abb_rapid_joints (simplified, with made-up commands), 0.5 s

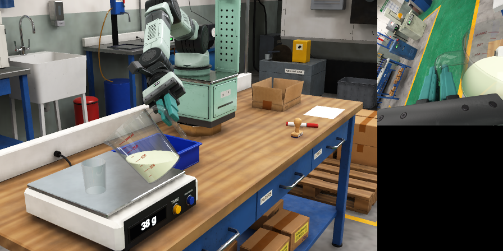R joints -17 65 20 57 97 11 97, 715 405 291, 62 68 -39, 39 -71 -59, 9. Camera 1499 1015 574, -78 -55 -29, -58 82 -1
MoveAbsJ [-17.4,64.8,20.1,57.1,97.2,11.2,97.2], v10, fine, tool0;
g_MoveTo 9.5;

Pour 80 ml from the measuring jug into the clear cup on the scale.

MoveAbsJ [-22.7,73.8,17.8,37.5,97.6,-2.0,112.1], v200, fine, tool0;
g_MoveTo 0.4;
